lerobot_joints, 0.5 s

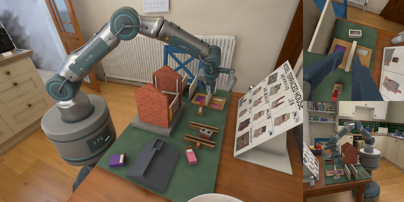R joints -36 50 72 29 49 102, 569 500 855, -5 42 -90, 99 11 0, 28. Torso joints 87. Base. Camera 774 -278 1341, -52 63 -57, 81 58 -9
{"j1.pos": -35.7, "j2.pos": 49.5, "j3.pos": 72.3, "j4.pos": 29.5, "j5.pos": 49.0, "j6.pos": 101.7, "grip.pos": 31, "t1.pos": 87.5, "forward.pos": 0.0, "left.pos": 0.0, "turn_left.pos": 0.0}

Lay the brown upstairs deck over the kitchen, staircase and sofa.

{"j1.pos": -35.7, "j2.pos": 51.3, "j3.pos": 73.4, "j4.pos": 30.8, "j5.pos": 46.5, "j6.pos": 99.8, "grip.pos": 31, "t1.pos": 87.5, "forward.pos": 0.0, "left.pos": 0.0, "turn_left.pos": 0.0}
